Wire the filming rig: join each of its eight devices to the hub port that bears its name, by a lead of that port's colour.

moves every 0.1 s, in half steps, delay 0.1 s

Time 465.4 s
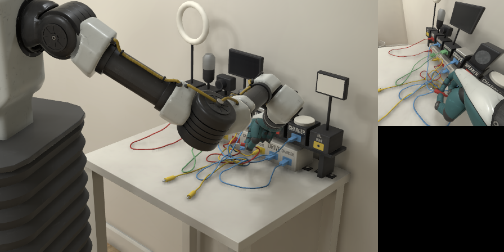C524 R541677617462592505513500599000t518535606i519555608m506545562r490543556l478541551e509619529

R501496504500536500500
R501496504500534502500
R501496504500534502500
R501498506502536502500
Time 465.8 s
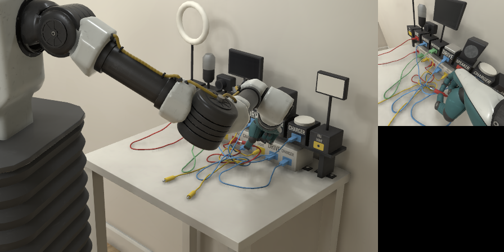C524 R542677618463592515538500593000t518535606i519555608m506545562r490543556l478541551e510615522

R499498506502536502500
R499496504500536502500
R499496504500536502500
R499498506502536502500
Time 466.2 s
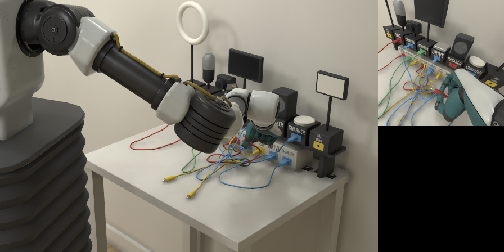C524 R543677619467591525561500580000t518535606i519555608m506545562r490543556l478541551e508614518

R501498506502534502500
R501498504500536500500
R501496506500536500500
R499496506502536502500
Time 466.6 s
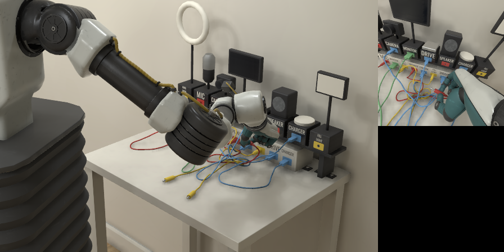C524 R543677621474591533579500561000t518535606i519555608m506545562r490543556l478541551e504620516

R501496506502536502500
R501498506502536500500
R501496506502536500500
R499498506502534500500
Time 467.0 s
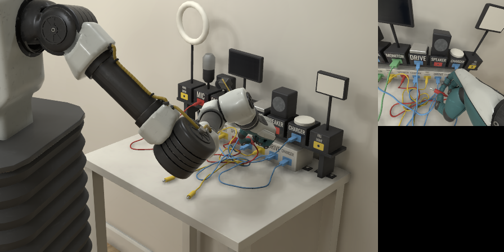C524 R544677622483590541592500538000t518535606i519554608m506545562r490543556l478541551e498628518

R499498506502534500500
R500498508502536500500
R502496508502536500500
R501498506502534500500
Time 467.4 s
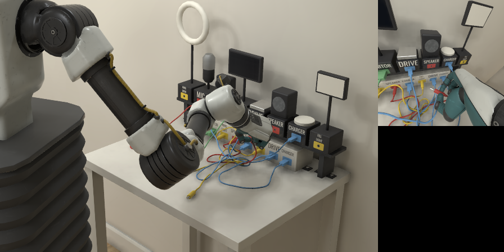C524 R545677624495589545599500513000t518535606i519554608m506545562r490543556l478541551e491638523

R499498506502534500500
R499498506500534500500
R502498508500534500500
R502498508502536500500
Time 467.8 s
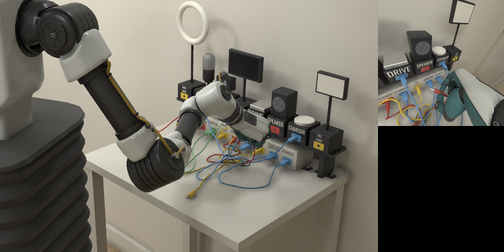C524 R546677625506588546599500488000t518535606i519554608m506545562r490543556l478541551e483646532

R500496508502536500500
R499496506502536498500
R501498506502534498500
R501498506502534500500
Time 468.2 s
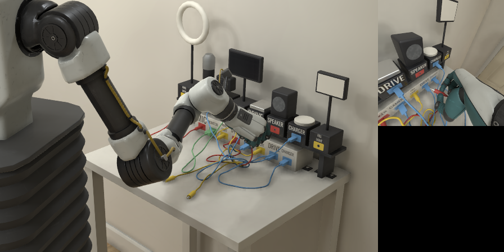C524 R547677626519588544593499462000t518535606i519554608m506545562r490543556l478541551e477651544

R501496506502534500500
R502496508502536498500
R502498510502534498500
R507498513500530498500
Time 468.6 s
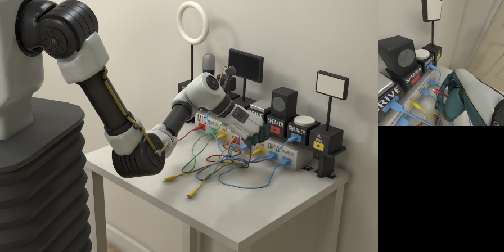C524 R548677627530587539580500440000t518535606i519554608m506545562r490543556l478541551e472652555

R519500525500520500500
R532500534500510500500
R534500534
R526498527
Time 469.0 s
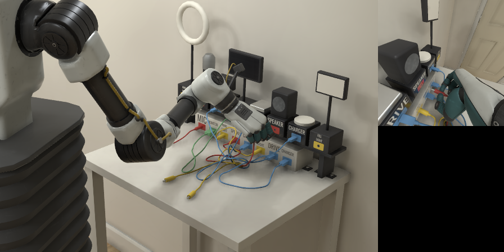C524 R554677633535587535571500430000t518535606i519554608m506545562r490543556l478541551e473649567

R513496516t499505497
hold
hold
hold
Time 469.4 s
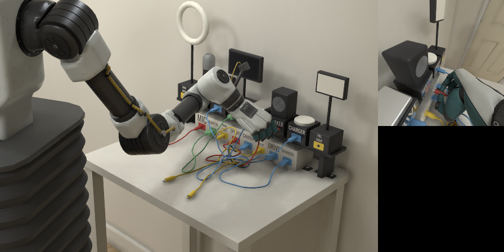C524 R557678636535587535572499430000t517535606i519554608m506545562r490543556l478541551e474647572

hold
R500498500498502502500
R502498502495504507500
R504498501493504507500
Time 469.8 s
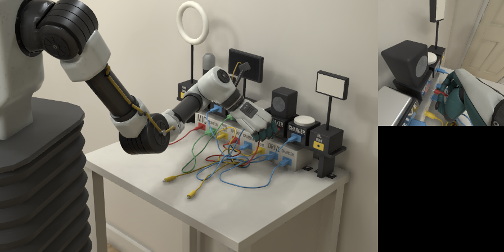C524 R557678636534587534571500429000t517535606i519554608m506545562r490543556l478541551e474647572

R504498501495504505500
R505496503
R503494504
R503492505
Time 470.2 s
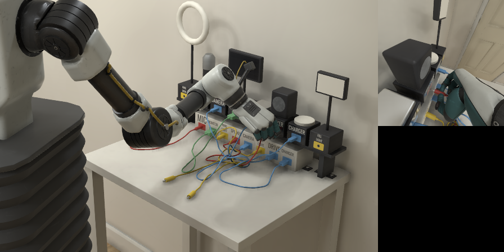C524 R558678636532590531569500428000t517535606i519554608m506545562r490543556l478541551e476644576

R503492505
R501492504
Rt502506497i502494496
Rt502508496i502492495
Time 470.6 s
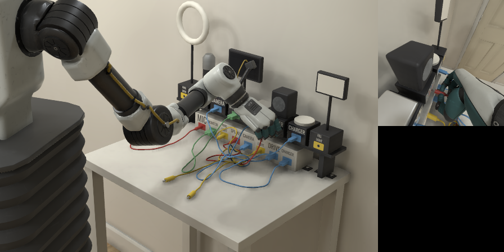C524 R559678637532590531569500428000t516535605i519555608m506545562r490543556l478541551e476643577

Rt502509495i502491494
Rt502510495i501490493
Rt502512494i501488492
hold
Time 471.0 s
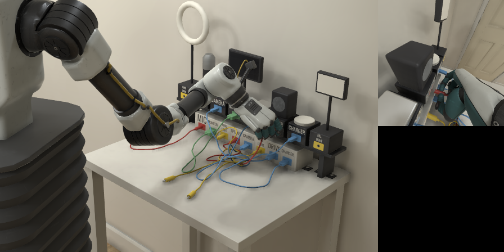C524 R559678637532590531569500428000t517536605i521555608m506545562r490543556l478541551e476643577

R499492506t504520488i503482486m500500501r500500501
R500492510t504523485i504479483
R503490514t505525484i505477482
R507490515r500500499
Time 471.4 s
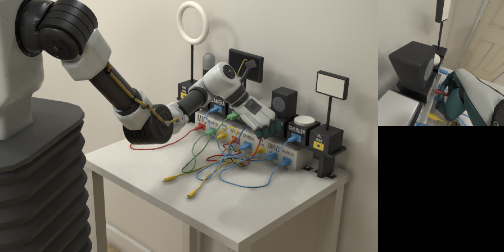C524 R559677638532590531569500428000t517537605i519555608m506545563r490543556l478541551e476643578

R508492517i506476480m500500499
R508492519
R508492519
R507492515
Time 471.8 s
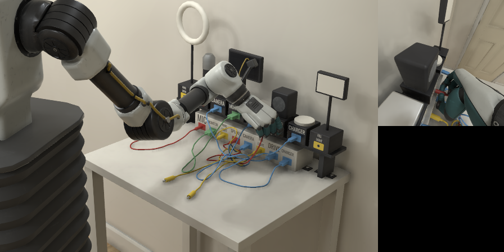C524 R560677639532590530569500428000t516538606i518556609m506545562r490543556l478541551e477641580

hold
hold
R499494506t504517489i504481486
R498496500t501505498i501494497
R498496500500500500500t500499500i500501500
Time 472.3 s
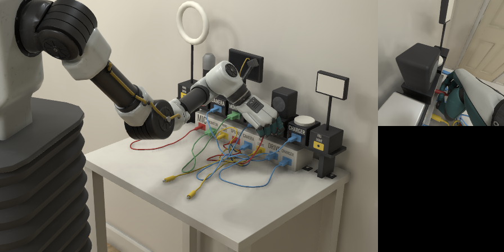C524 R561677639532590531569500428000t516538606i519556609m506545562r490543556l478541551e477641581

R496494501t500496500i500503500
R491488496t500494501i499507500m500500501r500500501
R483480485t501489501i499511499m500499505r500499502l500499504
R469478470502498498500t501493501m500499506r500498506l500499503
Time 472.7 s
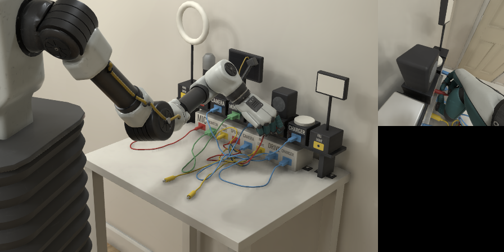C524 R560676639532590531569500428005t516533606i518561609m506545563r490543556l478541551e477642580

R457480458503494495500t501497500i499504499m500500506r500499504l501498504
R450484455504484497500i500499500m500500506r500497504l501499504
R452488463502474498500i500498500m500500505r500498503l501499504
R461494477498468500500m500499504r500499503l500500504
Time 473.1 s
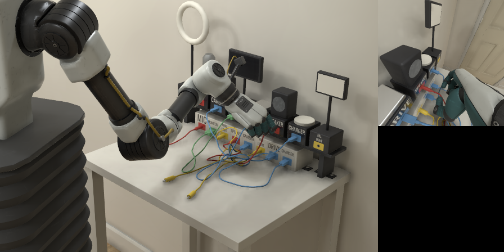C524 R551672631531588535575500434012t517528607i517567608m506544571r490540562l479539557e474648568

R470498492498466500500r500500502l500500502
R473498499498464502500r500500502
R475498499496462503500m500500501r500500502
R475498497496462501500r500501501
